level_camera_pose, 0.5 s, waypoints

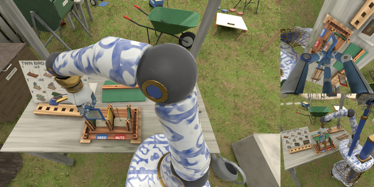R -232 505 284, 0 100 -2, 1 2 100, 0, tips 0 -11 146, 6 4 145, -5 4 145. Base. Head 0 54. Camera 1593, 0 81 59, 100 0 0
R442626321500600498501502600000t500500500i500500500m500500500 B500500500 E500500

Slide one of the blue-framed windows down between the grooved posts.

R442628321501600498501502600007t500516491i482489487m519488486
